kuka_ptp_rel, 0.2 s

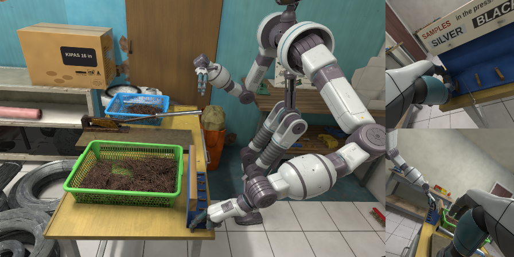R joints 18 14 -3 126 -98 86 137, 461 -29 246, 2 57 -82, 16 81 57, 86, tips 22 4 153, 30 111 155, 6 111 155. L joints -21 57 21 90 68 -30 0, 464 729 9, 12 -6 -99, -97 -23 -11, 0, tips 45 -96 117, 40 -137 150, 7 -50 80. Torso joints 535. Base. Camera 634 1310 816, -8 -85 -53, -100 5 8

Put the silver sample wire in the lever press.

R: GRIP(86.9)
L: SET_index({index_x -0.1, index_y -1.2, index_z -1.1})
